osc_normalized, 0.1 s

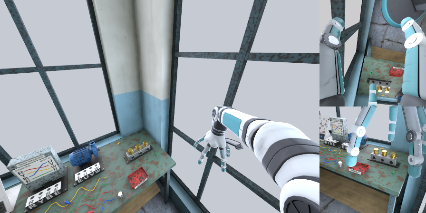R 462 -61 359, 0 0 -100, 0 100 0, 158, tips 0 -90 147, 85 -28 147, 53 73 147, -53 73 147, -85 -28 147. Base. Head 4 27. Camera 33 192 857, 89 6 -45, 6 -100 0

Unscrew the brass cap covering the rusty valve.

[-0.005, -0.007, 0.001, 0.000, 0.000, 0.000, -1.00, 0.000, 0.000, 0.000, 0.000, 0.000, 0.000, 0.000, 0.000, 0.000, 0.000, 0.000, 0.000, 0.000, 0.000, 0.000, 0.009, 0.012, 0.000, 0.000, 0.000]
